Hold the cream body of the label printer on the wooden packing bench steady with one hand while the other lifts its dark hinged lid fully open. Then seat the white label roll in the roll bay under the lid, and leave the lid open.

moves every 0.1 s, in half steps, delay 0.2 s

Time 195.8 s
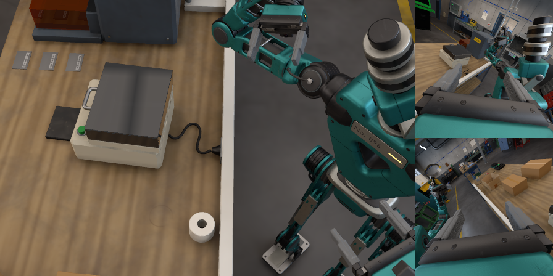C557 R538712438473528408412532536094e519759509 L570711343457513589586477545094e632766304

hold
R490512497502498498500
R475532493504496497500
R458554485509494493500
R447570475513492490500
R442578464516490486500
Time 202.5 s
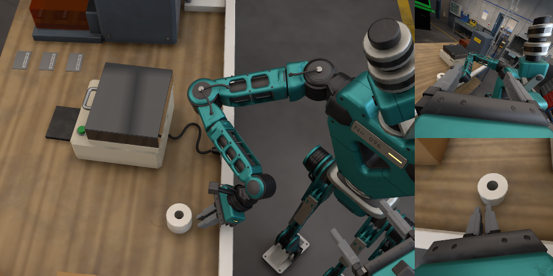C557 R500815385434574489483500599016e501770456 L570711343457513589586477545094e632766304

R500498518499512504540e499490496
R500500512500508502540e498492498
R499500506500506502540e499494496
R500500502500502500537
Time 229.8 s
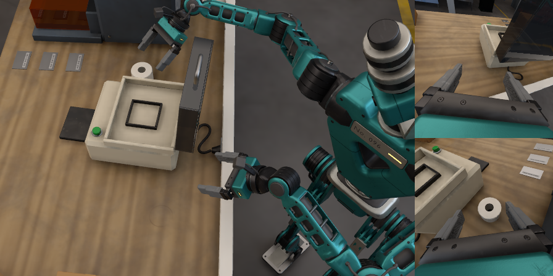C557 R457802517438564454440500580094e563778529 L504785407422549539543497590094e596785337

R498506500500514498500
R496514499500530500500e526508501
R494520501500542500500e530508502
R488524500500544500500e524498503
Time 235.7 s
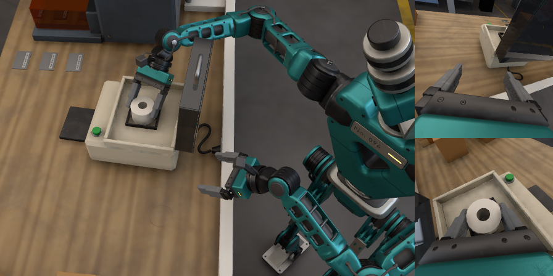C557 R456793459465564432411500546069e542767525 L504785407422549539543497590094e596785337

hold
hold
hold
hold
R500496500
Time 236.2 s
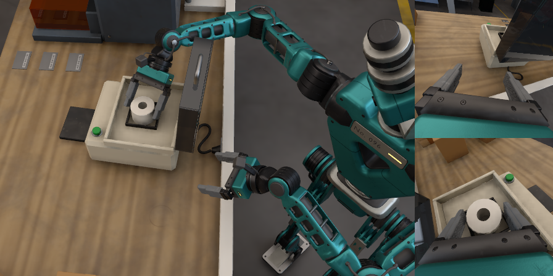C557 R456793459465564432411500546085e542767525 L504785407422549539543497590094e596785337

R502478502
R503456504
R503442506
R499440506500500500460e487494494
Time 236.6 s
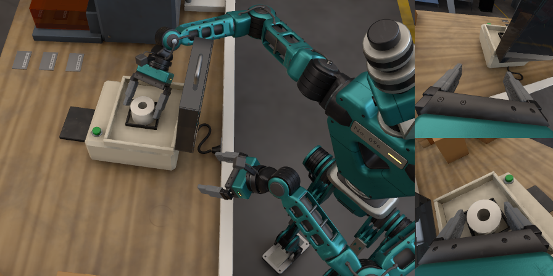C557 R456791459465564431411500546088e542767525 L504785407422549539543497590094e596785337

R489454507500500498460e481494492
R477470507500500498460
R466488510502500500460
R460498513502500500460
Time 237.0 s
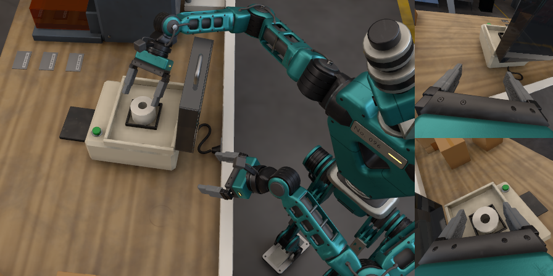C557 R455779460465564432411500546078e540765525 L504785407422549539543497590094e596785337

R460508513500500500460
R462516511500500500460
R471518508500500502460
R479516507500502502467
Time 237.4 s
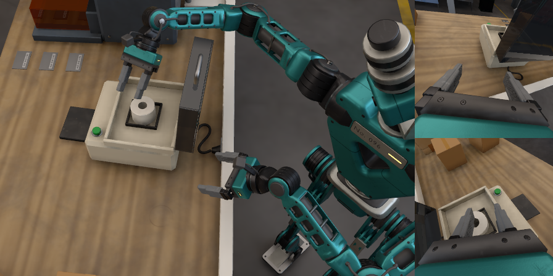C557 R447778463465565432411500546042e534762522 L504785407422549539543497590094e596785337

R487510504
hold
R500500500500500500500
hold
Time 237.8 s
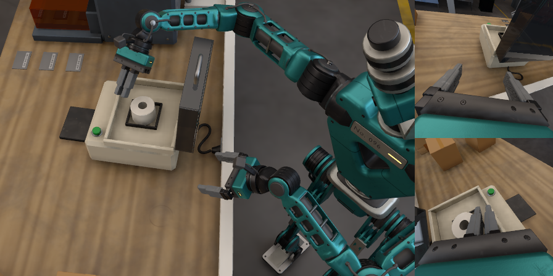C557 R442781464465564432411500546006e532760520 L504785407422549539543497590094e596785337

R500502500
R498520500
R496542499
R496552501
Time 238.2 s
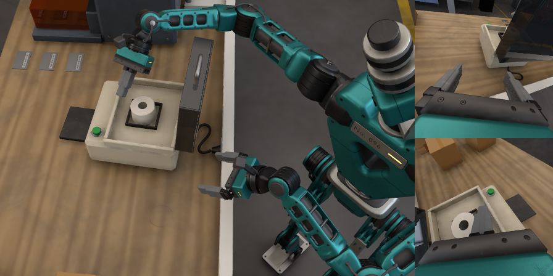C557 R442781464465564432411500546000e532760520 L504785407422549539543497590094e596785337

R496552501
R496540501
R496528501
R490516503
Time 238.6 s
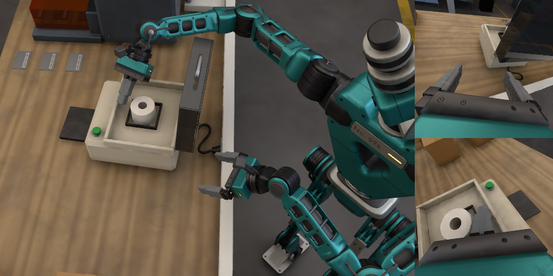C557 R441791464465564432411500546000e532760521 L504785407422549539543497590094e596785337

R481506504
R471500502
R457502505
R451504506
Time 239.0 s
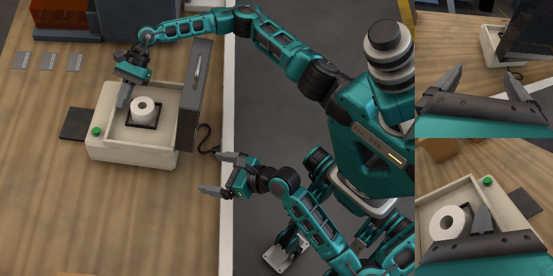C557 R440795465465564432411500546000e530759519 L504785407422549539543497590094e596785337

R451506506
R459508505 L496502499
R465508506
R473510505
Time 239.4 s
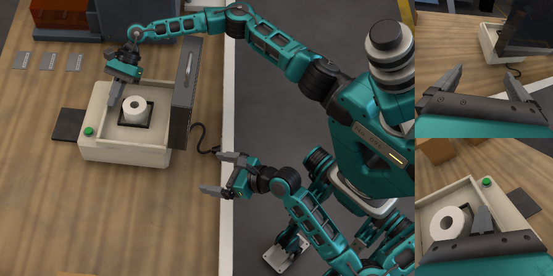C557 R434795466466564431411501545000e524756514 L505785407422549539543497590094e596785337

R481508504
R494498501
R504484501
R512454503
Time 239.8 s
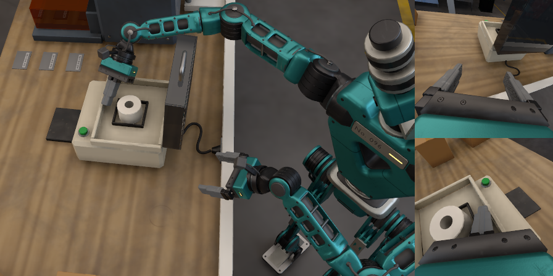C557 R429794466466564431411500545000e521754512 L505785407422549539543497590094e596785337

R517426510500500500540
R519410523500500500540
R520404537500500500540
R525410543500500500540
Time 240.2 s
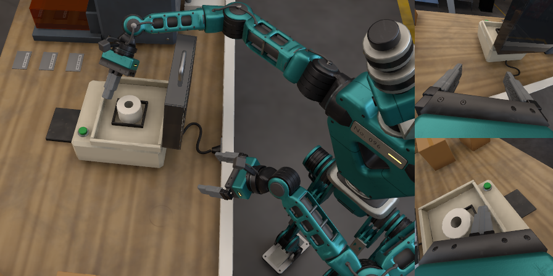C557 R432785467465564432411500546000e524755514 L504785407422549539543497590094e596785337

R527422542500500498540
R522444533500500500540
R513464522500500500540
R507482511500498500540
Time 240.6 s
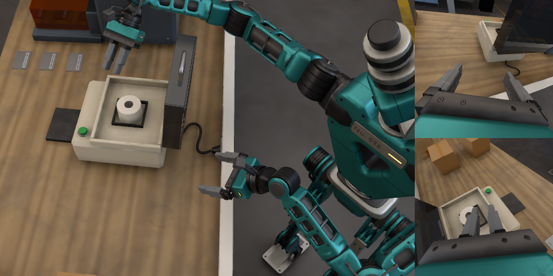C557 R437765476465564432411500546027e525755516 L504785407422549539543497590094e596785337

R502494502500498500540
R500500500500500500540
hold
hold
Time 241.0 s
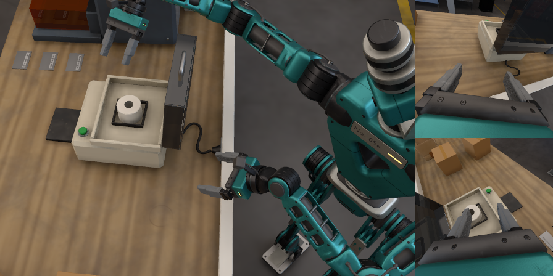C557 R439760479465564432411500546063e525755516 L504785407422549539543497590094e596785337

hold
hold
hold
hold
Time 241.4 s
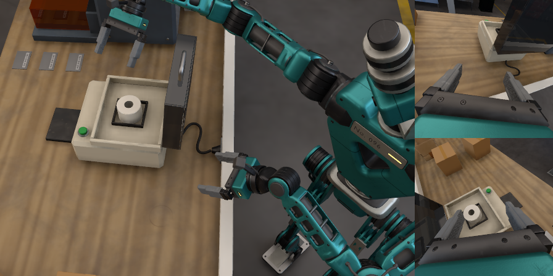C557 R439760479465564432411500546094e525755516 L504785407422549539543497590094e596785337

hold
hold
hold
hold
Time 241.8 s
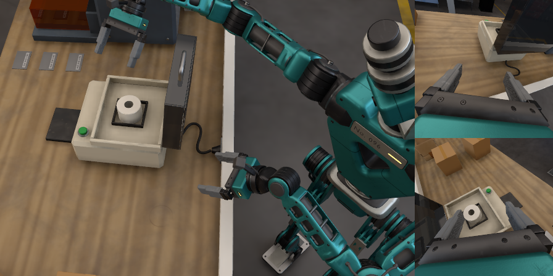C557 R439760479465564432411500546094e525755516 L504785407422549539543497590094e596785337

hold
hold
hold
hold
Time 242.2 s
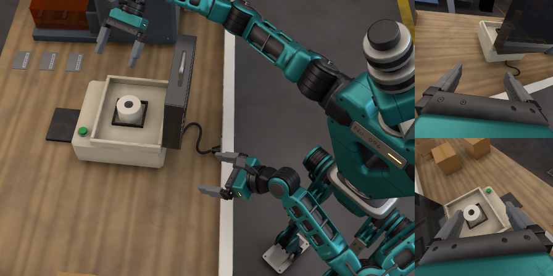C557 R439760479465564432411500546094e525755516 L504785407422549539543497590094e596785337

done
